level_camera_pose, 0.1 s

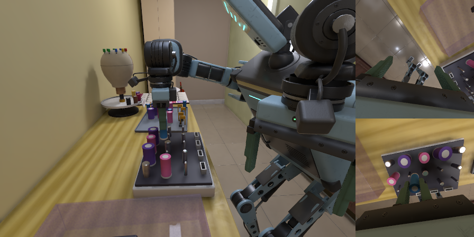R -52 230 525, 0 100 1, -5 -1 100, 24. L 165 194 217, 0 100 0, -69 0 73, 110. Base. Camera 414, -1 38 93, 100 2 0
R487558381500600501495499600024 L541549304500600500431500573110 B500500500

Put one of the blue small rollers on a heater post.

R489562376500600500495500600021
